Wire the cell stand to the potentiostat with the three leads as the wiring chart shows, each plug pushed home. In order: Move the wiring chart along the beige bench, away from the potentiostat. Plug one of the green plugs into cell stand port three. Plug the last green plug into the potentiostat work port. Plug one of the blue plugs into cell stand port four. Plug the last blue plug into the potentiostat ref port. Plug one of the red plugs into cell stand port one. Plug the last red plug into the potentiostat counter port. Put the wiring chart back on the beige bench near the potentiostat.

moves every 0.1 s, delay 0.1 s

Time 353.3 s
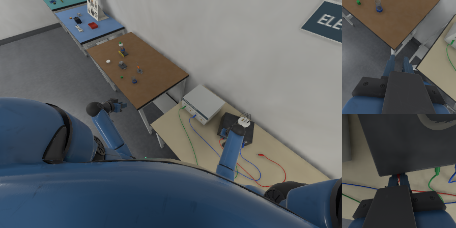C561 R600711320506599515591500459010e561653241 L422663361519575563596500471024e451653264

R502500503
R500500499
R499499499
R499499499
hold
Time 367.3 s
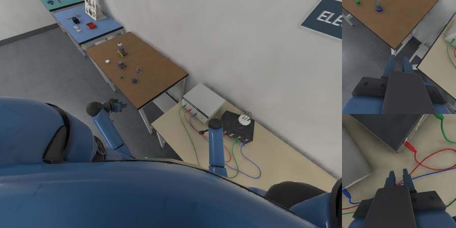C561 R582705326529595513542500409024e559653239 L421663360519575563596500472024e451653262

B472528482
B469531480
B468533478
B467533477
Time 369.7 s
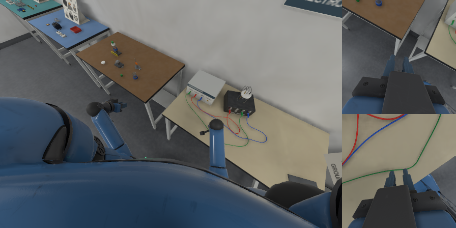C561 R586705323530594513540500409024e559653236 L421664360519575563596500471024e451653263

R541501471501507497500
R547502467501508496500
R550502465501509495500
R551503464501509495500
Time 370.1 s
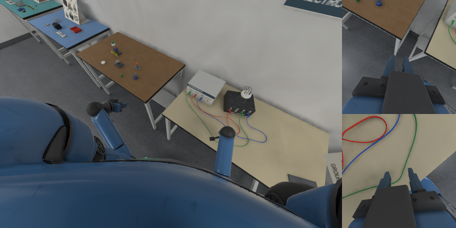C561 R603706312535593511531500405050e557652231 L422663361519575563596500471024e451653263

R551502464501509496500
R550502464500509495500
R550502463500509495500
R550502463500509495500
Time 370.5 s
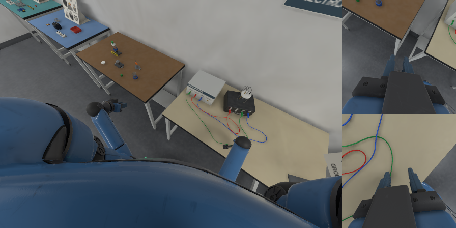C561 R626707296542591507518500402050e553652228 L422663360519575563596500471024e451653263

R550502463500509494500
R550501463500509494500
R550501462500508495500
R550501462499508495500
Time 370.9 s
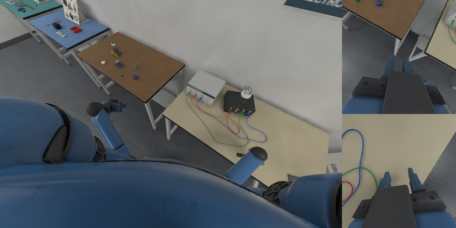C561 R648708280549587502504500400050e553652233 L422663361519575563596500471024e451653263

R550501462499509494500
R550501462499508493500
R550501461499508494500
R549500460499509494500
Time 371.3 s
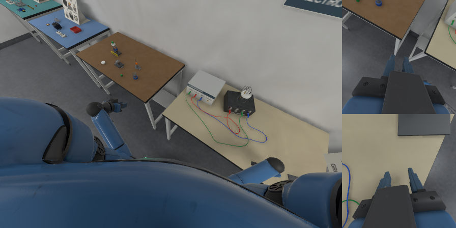C561 R670709263555583495492500400050e562653238 L422663360519575563596500471024e451653263

R548499460499509494500
R548500460499508494500
R548500460499508494500
R548501465499507495500
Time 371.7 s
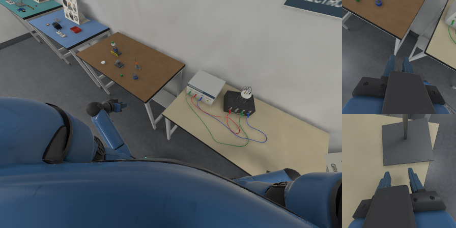C561 R695709243562577486478500403050e580650240 L422663360519575563596500471024e451653263

R546502471499505496500
R536502481499503498500
R524501490
R512500496
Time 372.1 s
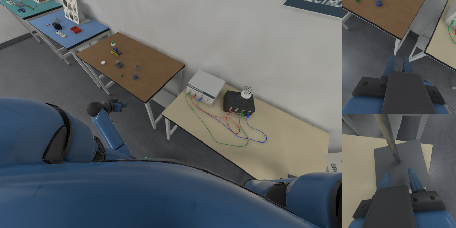C561 R709711235563575482473500404050e593646240 L421663361519575563596500471024e451653263

hold
hold
hold
R506501498
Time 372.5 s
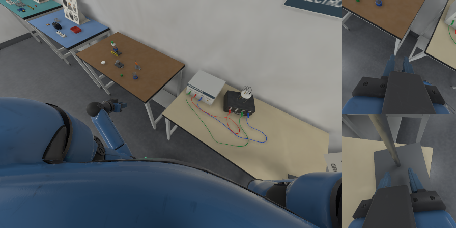C561 R711710234564575482473500404050e597644240 L422663360519575563596500472024e451653263

R513502496
R517502495
R518502494500500499500
R517502494
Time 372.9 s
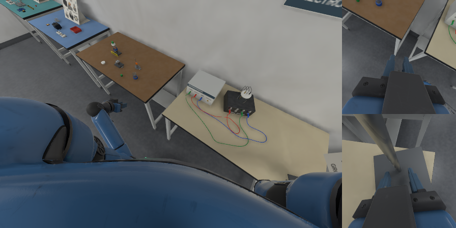C561 R718712232564575482473500404050e605640239 L421663360519575563596500471024e451653263

R514502496500500500500
R511501497
R508500498
R504500499
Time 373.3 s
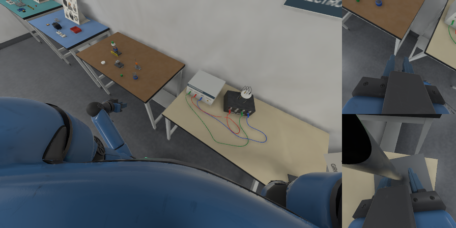C561 R723712231564575482473500404050e612636239 L422663361519575563596500471024e451653263

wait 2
R500499500500500500460
R500500500500500500460
R500500500500500500460
hold
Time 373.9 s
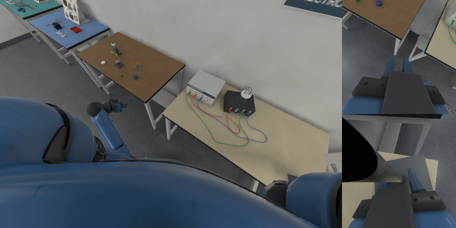C561 R724713231564575482473500404050e614634239 L422663361519575563596500471024e451653263

hold
R500499500500500500463
hold
hold
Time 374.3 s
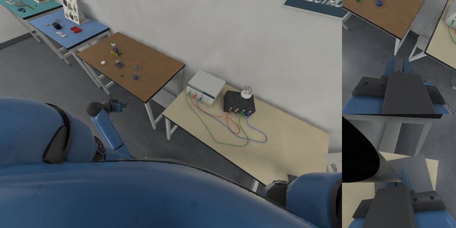C561 R724713231564575482473500404018e614634239 L421663360519575563596500471024e451653263

hold
hold
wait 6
R500492499
R500485499
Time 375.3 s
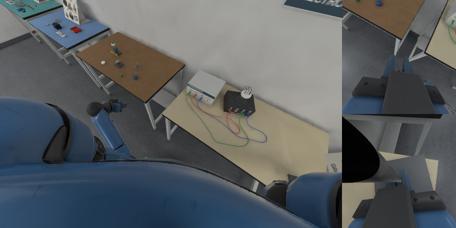C561 R724713231564575482473500404018e614634239 L421663360519575563596500471024e451653263

R501475500
R502467501
R498468501
hold
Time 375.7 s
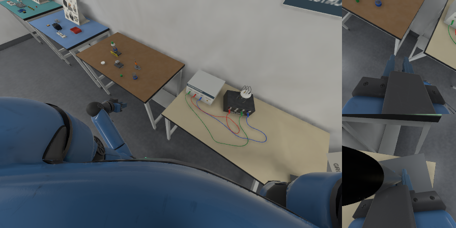C561 R722707231563575482473500404018e608637239 L421663361518575563596500472024e449653263

hold
hold
R495493504500499500500
R489492509500498500500
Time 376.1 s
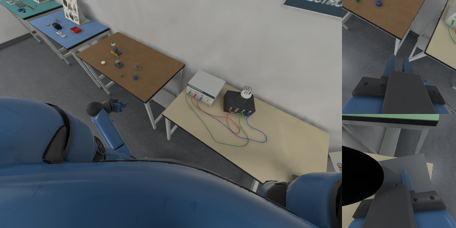C561 R722704231564575482473500404018e606639239 L421663360519575563596500471024e450653263

R480492515500497500500
R473491521500496500500
R465491527500495500500
R460491533500494500500
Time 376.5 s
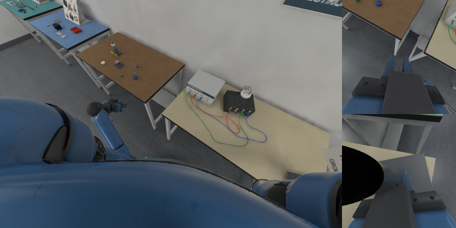C561 R713704238565575485478500402018e594645241 L421663361518575563596500472024e450653263

R458493535500494500500
R458494535501493501500
R457494535501493501500
R457494534501493501500
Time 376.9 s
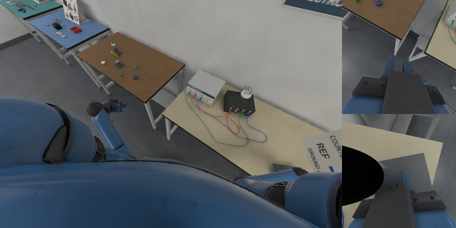C561 R698703251566574491487499401018e580650241 L421663360519575563596500472024e450653263

R457493534501493501500
R456493535500493501500
R457494535500493501500
R457495534501493501500
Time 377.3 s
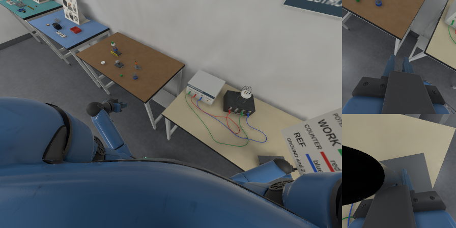C561 R677703268567574498498499400018e562653239 L421663360519575563596500472024e450653263

R456495534501493501500
R456494534501492501500
R455494534501492502500
R455495534501493502500
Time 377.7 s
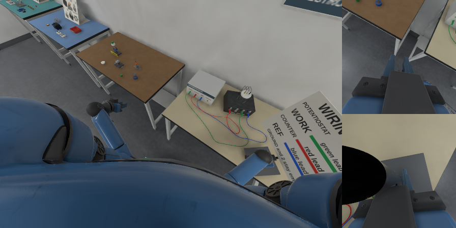C561 R661703281567574504508499400018e555653234 L421663360519575563596500472024e450653263

R456495534501493502500
R456495533500492502500
R455495533500491502500
R454496532501491501500
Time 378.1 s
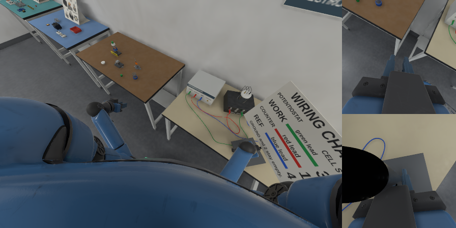C561 R642703296566574511518499402018e551652229 L421663360519575563596500472024e450653263

R455495532501492501500
R455495532500492502500
R454495532500492502500
R454496531500491502500
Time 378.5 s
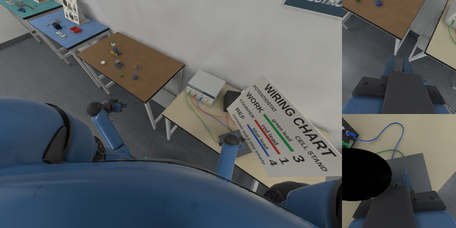C561 R623703311564574520530499405018e554652226 L421663360519575563596500472024e450653263

R454495531500491501500
R453495530500491502500
R453495530500491502500
R453495530500491502500
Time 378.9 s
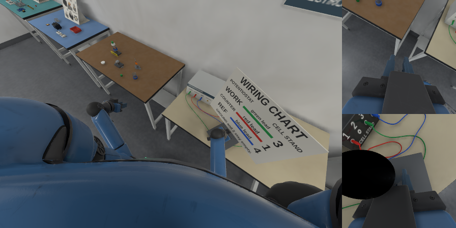C561 R603703324561574528542499409018e557652228 L421663360519575563596500472024e450653262

R453495530500492501500
R453495530499492501500
R454495529499491501500
R454494528499491501500
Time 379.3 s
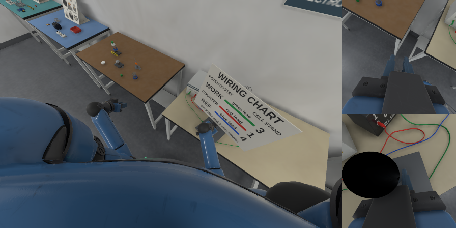C561 R583703338556574536554500416018e558653237 L421664360519575563596500472024e450653262

R452494529500491502500
R452494529500491502500
R452494528500490502500
R453494528500490502500
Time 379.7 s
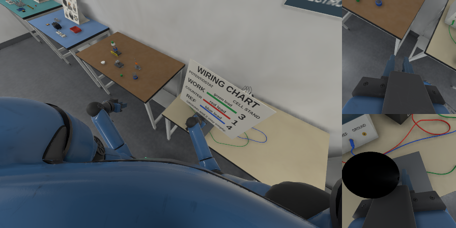C561 R563703351552574542564499424018e555652249 L421664360519575563596500472024e451653262

R453495528500491502500
R452495528500491501500
R453496528500491501500
R455498526500491502500
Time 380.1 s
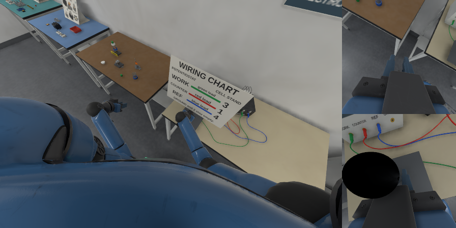C561 R543704364545575549575499433018e547648262 L421664360519575563596500472024e451653262

R464504520499493503500
R474509513499495503500
R486510505498497503500
R495508500
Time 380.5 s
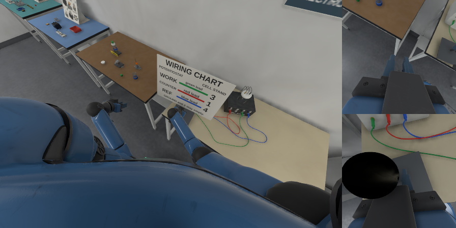C561 R527709374537576553582500442018e540642275 L422664360519575563596500472024e451653262

R499503498499500501500
R500500497499500500500
hold
hold
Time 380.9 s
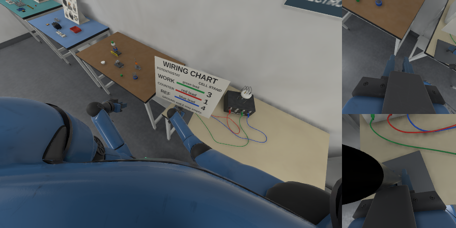C561 R526712375536578551582500443018e539641276 L421664360519575563596500472024e451653262

hold
R504496498501501500500
R509495499501502500500
R514495501501502500500
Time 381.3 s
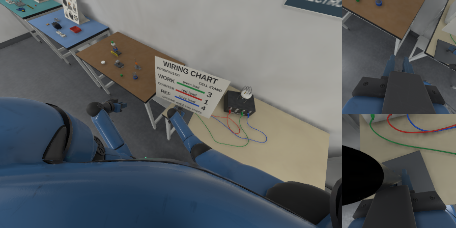C561 R527712374537578551581500442018e540641276 L422664360519575563596500471024e451653262

R517495502501502500500
R518495502500503500500
R520495503500504500500
R521495503501504500500
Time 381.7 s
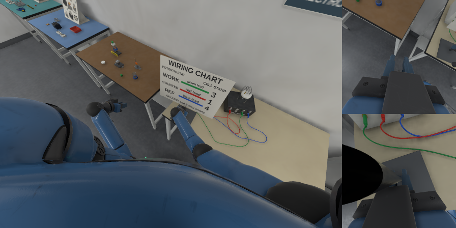C561 R534712376538578549579500439018e542641277 L422664360519575563596500471024e451653262

R522495502501504500500
R522496502501503499500
R522496503501503499500
R521496502500504500500
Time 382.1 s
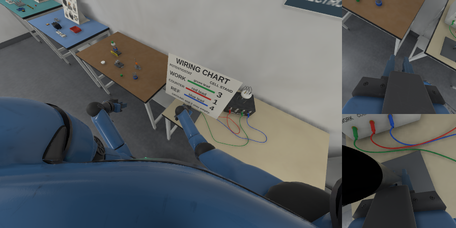C561 R543712378541578547576500435018e545641278 L422664360519575563596500471024e451653262

R520496502500504500500
R518496502500504500500
R516496501500503500500
R514496501500502500500
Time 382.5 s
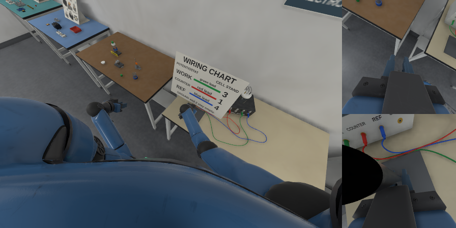C561 R553712380544578544571500430018e548641280 L421664360519575563596500471024e451653262

R511496500501502500500
R506496500
hold
hold
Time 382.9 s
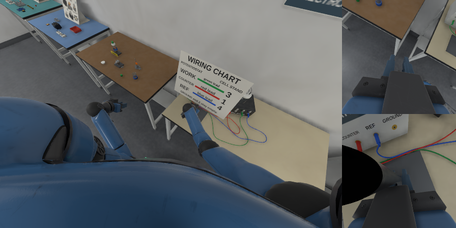C561 R558712380545578543570500428018e549641281 L421664360519575563596500471024e451653262

hold
R499499500500500500532
hold
hold
hold
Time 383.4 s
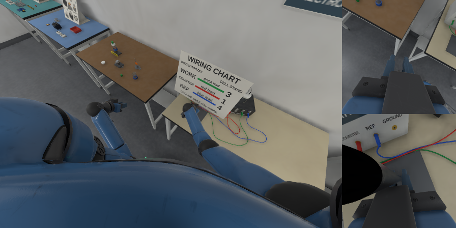C561 R558712381545578543569500428018e548640282 L421663361519575563596500471024e451653263

hold
hold
hold
hold
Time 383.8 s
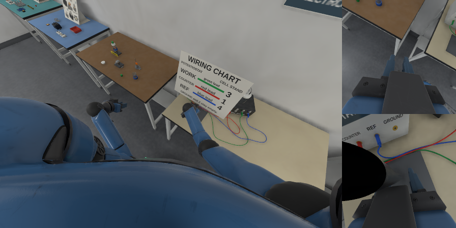C561 R557712381545578544570500428050e549640282 L422664360519575563596500471024e451653263

R498500497 L500499500500500500540
R494498493 L500499500500500500540
R488497488 L500500500500500500540
R482496482 L500500499500500500540
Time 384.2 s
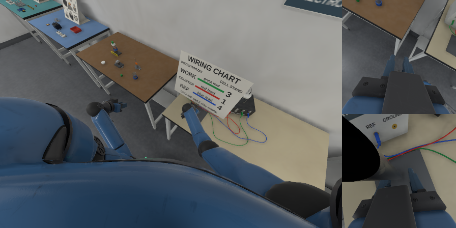C561 R556712380545578544570500428050e548641280 L421663360519575563596500472024e451653263

R476494477500500499540 L500499499500500500540
R472493471500500499540 L500499499500500500540
R472491467500500500540 L500499500500500500540
R474488464500500500538 L500499500500500500527
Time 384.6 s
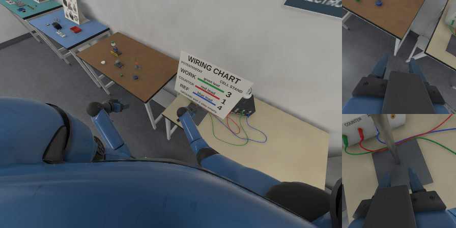C561 R544709367545578544570500428063e547647267 L422664360519575563596500472074e451653263

R478485463
R482484464
R487485470
R491487477 L500500500
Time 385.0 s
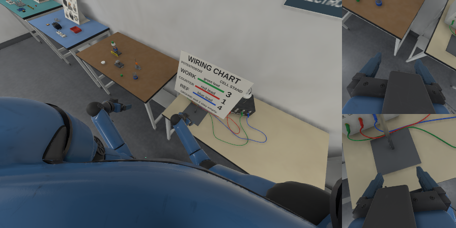C561 R536703353545578544570500429094e548650258 L422663360519575563596500472094e451653263

R495491486
hold
hold
R500500500
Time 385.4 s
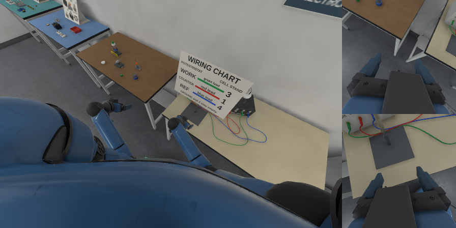C561 R533699346545578544570500428094e549651253 L422663361519575563596500472094e451653263

hold
hold
hold
hold
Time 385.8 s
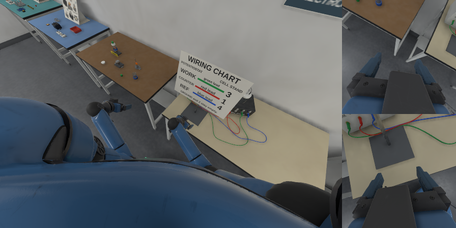C561 R533699346545578544570500428094e549651253 L422664360519575563596500472094e451653263

hold
hold
hold
hold
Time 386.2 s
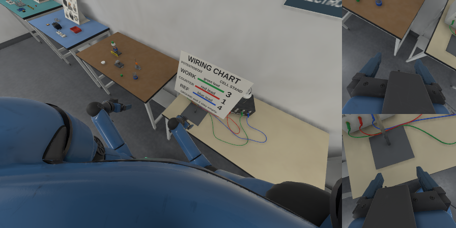C561 R533699346545578544570500428094e549651253 L422664360519575563596500472094e451653263

done
